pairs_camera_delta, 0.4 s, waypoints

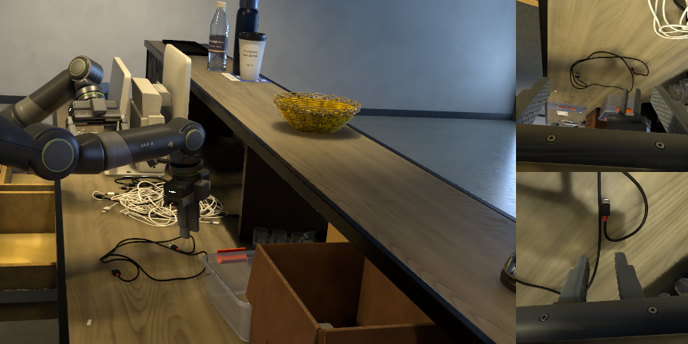R -146 122 1510, 2 94 35, 44 -32 84, 27. L -363 -52 1649, 26 91 -32, 85 -6 51, 110. Camera 600, 9 -96 -27

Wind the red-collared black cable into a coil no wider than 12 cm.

R: position x=+13 y=+37 z=-6 rotation rx=+1.3 ry=-2.2 rz=-3.7 grip=-5
